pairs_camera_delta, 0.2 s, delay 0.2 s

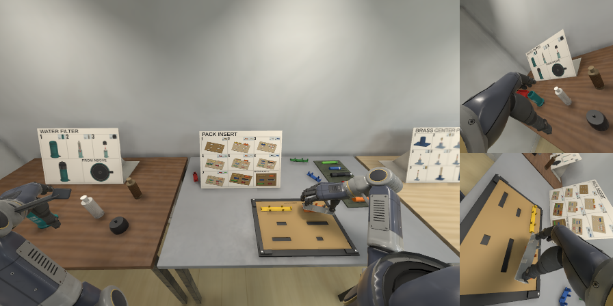R 372 220 639, 4 70 71, -96 -18 23, 90, tips 16 -2 126, 21 96 126, 4 109 123, -13 110 120, -28 105 102. L -514 154 441, -25 57 78, 60 72 -34, 96, tips 15 12 123, 21 -106 124, 4 -106 125, -13 -107 122, -28 -104 102. Base. Head -13 37. Camera 643, 0 -80 -60

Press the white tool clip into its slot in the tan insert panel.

R: position x=+0 y=+37 z=-15 rotation rx=-0.7 ry=-10.1 rz=-7.7 grip=+6 thumb thumb_x=-1 thumb_y=-13 thumb_z=-4 index index_x=+0 index_y=+13 index_z=-4 middle middle_x=+0 middle_y=-1 middle_z=+0 ring ring_x=+0 ring_y=+0 ring_z=+0 little little_x=-1 little_y=+3 little_z=-2 | L: position x=+0 y=+0 z=+0 rotation rx=+0.0 ry=+0.1 rz=-0.1 | base forward=+0 left=+0 turn_left=+0.0
